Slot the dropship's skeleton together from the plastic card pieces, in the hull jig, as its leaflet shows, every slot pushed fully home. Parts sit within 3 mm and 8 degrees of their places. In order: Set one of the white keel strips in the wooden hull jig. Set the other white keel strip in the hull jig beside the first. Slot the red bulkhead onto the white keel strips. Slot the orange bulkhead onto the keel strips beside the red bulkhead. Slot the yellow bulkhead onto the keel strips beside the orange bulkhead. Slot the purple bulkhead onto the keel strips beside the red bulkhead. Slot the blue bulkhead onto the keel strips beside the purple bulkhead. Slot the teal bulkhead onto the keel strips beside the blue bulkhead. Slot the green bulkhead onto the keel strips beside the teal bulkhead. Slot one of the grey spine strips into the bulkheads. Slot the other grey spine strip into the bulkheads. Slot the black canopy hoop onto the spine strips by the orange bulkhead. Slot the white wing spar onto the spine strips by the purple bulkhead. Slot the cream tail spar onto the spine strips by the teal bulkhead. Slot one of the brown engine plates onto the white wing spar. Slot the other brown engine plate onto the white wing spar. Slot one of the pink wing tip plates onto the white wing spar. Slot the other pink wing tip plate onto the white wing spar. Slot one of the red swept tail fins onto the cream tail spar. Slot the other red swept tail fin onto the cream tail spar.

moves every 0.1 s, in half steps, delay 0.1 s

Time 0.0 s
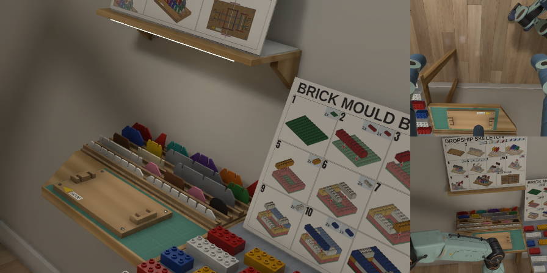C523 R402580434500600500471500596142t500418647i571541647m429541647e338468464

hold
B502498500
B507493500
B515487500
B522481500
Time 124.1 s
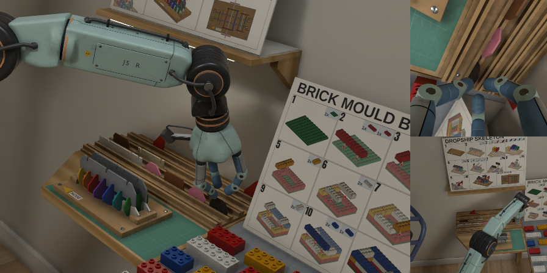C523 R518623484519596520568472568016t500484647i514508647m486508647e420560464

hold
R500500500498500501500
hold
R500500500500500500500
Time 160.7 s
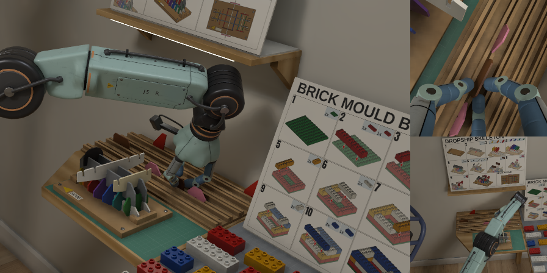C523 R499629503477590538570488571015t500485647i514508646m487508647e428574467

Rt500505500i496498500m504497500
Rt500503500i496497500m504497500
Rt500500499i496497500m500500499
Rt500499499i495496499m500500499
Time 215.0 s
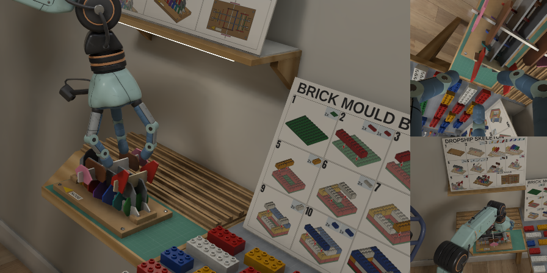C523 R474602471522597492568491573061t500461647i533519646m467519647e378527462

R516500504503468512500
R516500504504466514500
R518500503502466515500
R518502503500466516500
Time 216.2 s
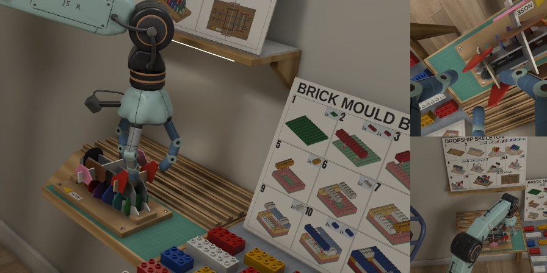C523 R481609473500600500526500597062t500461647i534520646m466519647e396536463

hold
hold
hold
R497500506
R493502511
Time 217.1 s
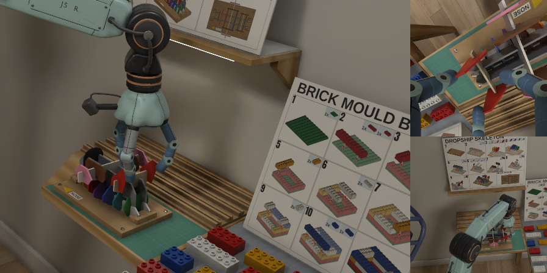C523 R478611476500600500526500597062t500461647i534520646m466519647e394535464

R493500508
R498500504
R502500499
R504500495
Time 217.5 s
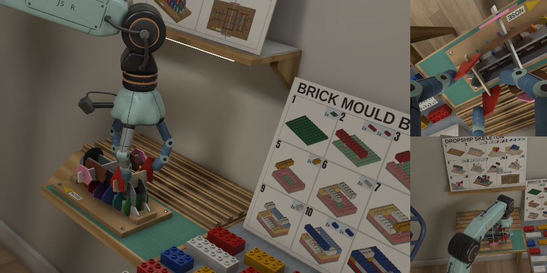C523 R477611477500600500526500597062t500461647i534520646m466519647e393535464

R504500495
R502500496
hold
R506496494
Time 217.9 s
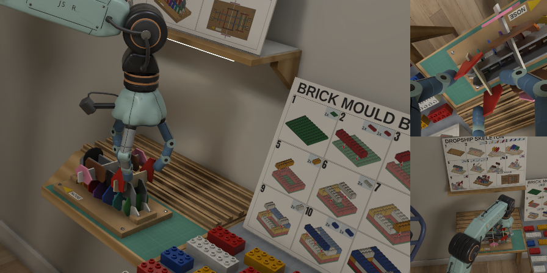C523 R478611476500600500526500597062t500461647i534520646m466519647e394535464

R527478475
R545458453
R532438444
R511422443
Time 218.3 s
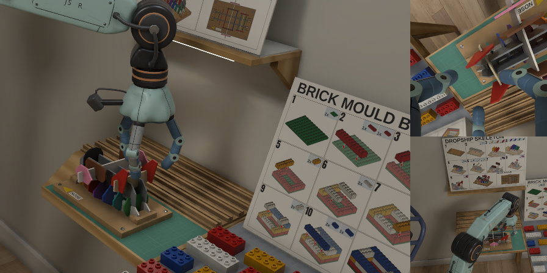C523 R483606471500600500526500597062t500461647i534520646m466519647e398537463

R491428436
R482446425
R478464423
R477476421
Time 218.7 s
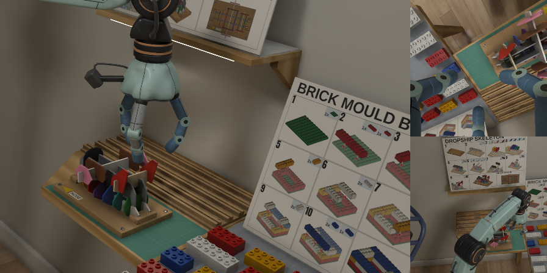C523 R482592457500600500526500597062t500461647i534520646m466519647e397536459

R477480421
R477480421
R476480419
R476484424
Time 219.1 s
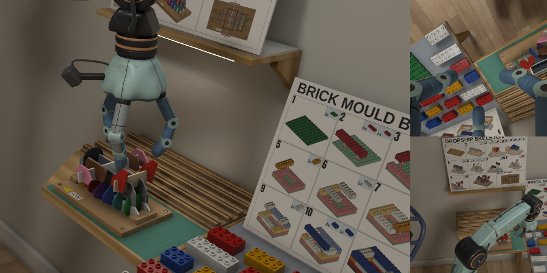C523 R477586438500600501526499597062t500461647i534520646m466519647e393534453

R481496435
R486508448
R493508472
hold
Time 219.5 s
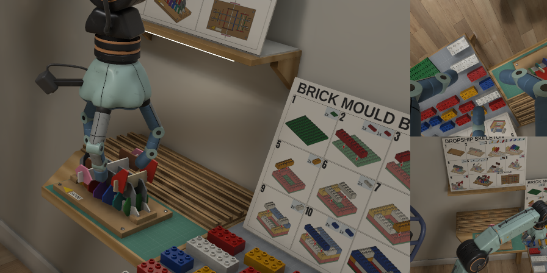C523 R473586426500600501526499597062t500461647i534520646m466519647e392533451

hold
hold
hold
hold
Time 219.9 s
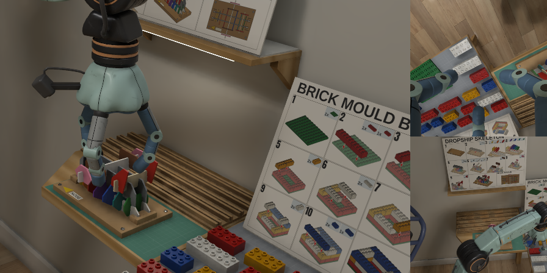C523 R473586425500600500526500597062t500461647i534520646m466519647e391533450

hold
hold
hold
hold
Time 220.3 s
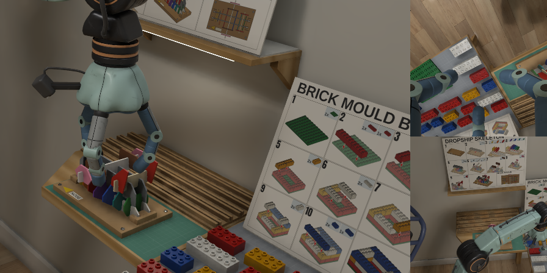C523 R473586425500600500526500597062t500461647i534520646m466519647e392533450

hold
hold
hold
hold
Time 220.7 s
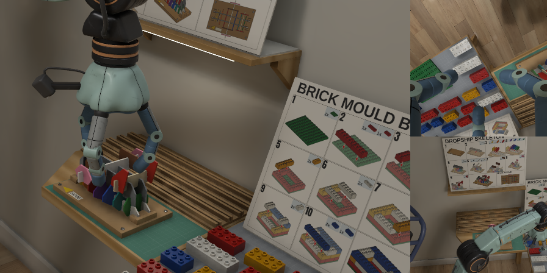C523 R473586425500600500526500597062t500461647i534520646m466519647e392533450

done
